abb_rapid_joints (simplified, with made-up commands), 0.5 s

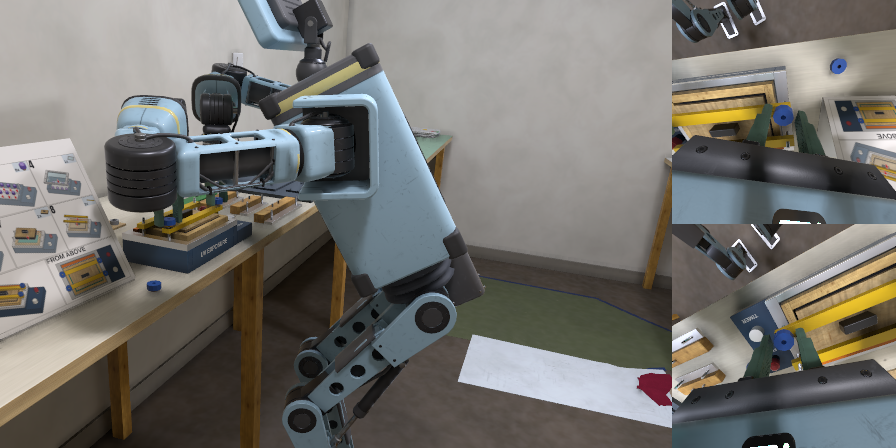R joints 133 14 -96 121 -81 82 -48, 343 -6 909, 0 -1 -100, 45 89 -1, 33. L joints 115 48 -78 130 92 -98 47, 392 180 911, 1 -1 -100, 57 82 0, 33. Torso joints 361. Base. Camera 0 1232 1250, 4 -95 -29, -100 -6 6
T_ROB_R: MoveAbsJ [132.6,14.4,-96.0,121.1,-81.1,81.9,-47.7], v10, fine, tool0;
T_ROB_R: g_MoveTo 33.2;
T_ROB_L: MoveAbsJ [114.7,47.6,-78.1,129.6,91.6,-97.9,46.9], v10, fine, tool0;
T_ROB_L: g_MoveTo 33.2;
Set_torso [360.8];
Set_base [0.0,0.0,0.0];

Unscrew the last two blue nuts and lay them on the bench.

T_ROB_R: MoveAbsJ [136.2,13.8,-99.1,121.1,-79.3,78.4,16.2], v30, fine, tool0;
T_ROB_L: MoveAbsJ [114.1,47.3,-77.3,129.6,91.4,-98.7,-17.2], v10, fine, tool0;
